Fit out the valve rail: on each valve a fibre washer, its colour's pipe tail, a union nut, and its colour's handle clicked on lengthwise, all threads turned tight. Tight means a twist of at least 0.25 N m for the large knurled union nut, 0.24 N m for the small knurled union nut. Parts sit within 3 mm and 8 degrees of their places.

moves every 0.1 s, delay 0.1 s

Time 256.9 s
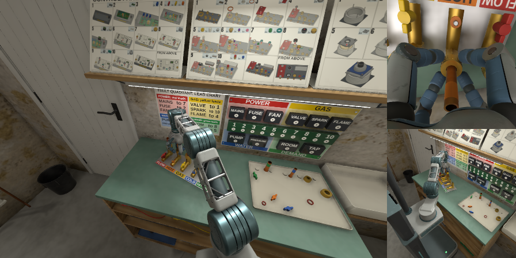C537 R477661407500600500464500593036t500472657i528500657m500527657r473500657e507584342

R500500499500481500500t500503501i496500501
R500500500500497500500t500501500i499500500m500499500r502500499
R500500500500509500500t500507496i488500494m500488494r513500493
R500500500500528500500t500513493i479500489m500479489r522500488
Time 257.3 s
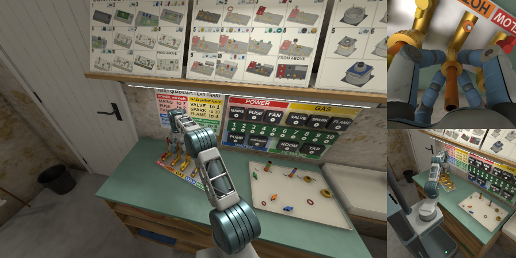C537 R477661407500600500436500577032t500474658i526500658m500525658r476500658e508584343

R500500500500546500500t500514493i477500488m500477488r523500488
R500499500500555500500t500516492i474500485m500474485r527500485
R500499500500554500500t500513494i479500489m500479489r522500489
R500499500500538500500t500504498i493500497m500493497r507500497
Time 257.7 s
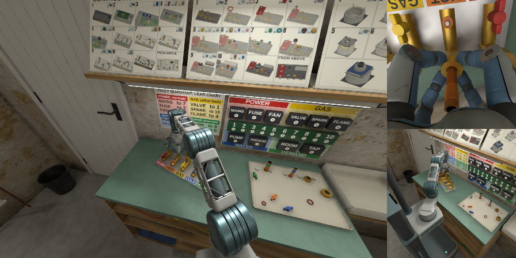C537 R477662407500600500496500600027t500476656i524500656m500523656r478500657e506584342

R500499500500519500500t500499500i501500500m500502500r499500500
R500499500500504500500t500497500i504500500m500504500r497500500
R500499500500492500500t500496500i504500500m500504500r496500500
R500499500500471500500
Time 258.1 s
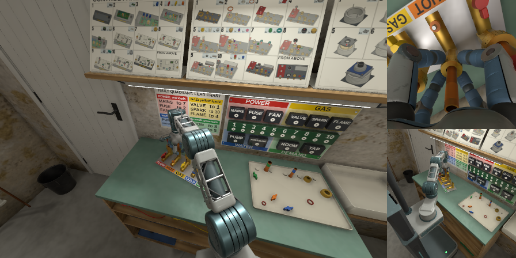C537 R477662407500600500520500598033t500474656i527500657m500525657r475500657e505585342

R500500500500453501500t500499500
R500500500500445501500m500502500r497500500
R501500500500447500500t500502501i497500501m500497501r504500500
R500500500500462500500t500502501
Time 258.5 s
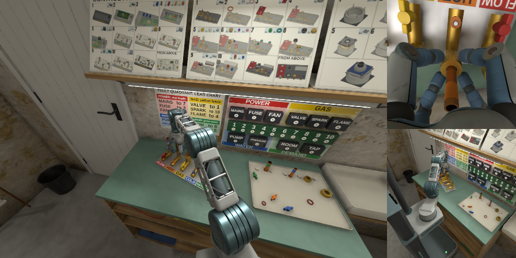C537 R477661407500600500455500589037t500472656i529500657m500528657r472500657e507584342

R500500500500481500500t500503501i496500500
R501500500500497500500t500504500i495500500m500497500
R500500499500509500500t500503499i494500498m500494498r506500498
R500500500500528500500t500510495i482500492m500482491r517500492
